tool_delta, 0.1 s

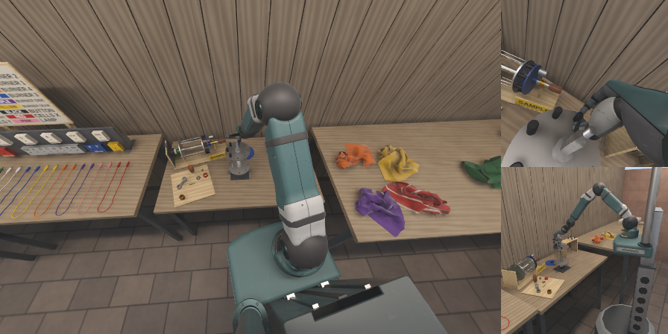R -71 689 670, -20 98 3, -5 -4 100, 11, tips 15 29 124, 15 65 125, 6 43 73. Camera 926, 0 82 58, 100 0 0

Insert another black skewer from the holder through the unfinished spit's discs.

R480502486499499504501t500500500i500501500m500500502
